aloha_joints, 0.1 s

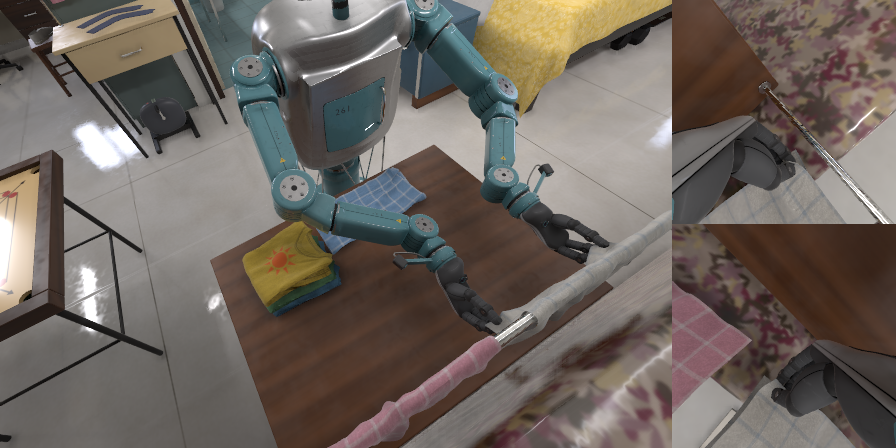R joints 84 16 -93 66 -23 -53 -72, 800 -122 869, 84 0 54, 54 0 -84, 0, tips 17 43 122, 22 56 125, 4 57 124. L joints 74 18 -72 68 -30 -46 -87, 801 137 878, 84 0 54, -54 0 84, 0, tips 15 -44 122, 21 -55 125, 4 -54 124. Torso joints 155. Base. Camera 843 -391 1430, -55 21 -81, 51 85 -12
[1.288, 0.309, -1.249, 1.189, -0.518, -0.810, -1.525, 0.00, 0.015, -0.044, 0.122, 0.021, -0.055, 0.125, 0.004, -0.054, 0.124, 1.475, 0.285, -1.627, 1.143, -0.403, -0.917, -1.257, 0.00, 0.017, 0.043, 0.122, 0.022, 0.056, 0.125, 0.004, 0.057, 0.124, 0.155, 0.000, 0.000, 0.000]

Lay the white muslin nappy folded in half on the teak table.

[1.280, 0.368, -1.247, 1.343, -0.420, -0.894, -1.614, 0.00, 0.017, -0.056, 0.117, 0.020, -0.045, 0.121, 0.005, -0.050, 0.123, 1.490, 0.350, -1.620, 1.300, -0.322, -0.988, -1.341, 0.00, 0.017, 0.052, 0.118, 0.021, 0.047, 0.121, 0.004, 0.054, 0.123, 0.155, 0.000, 0.000, 0.000]
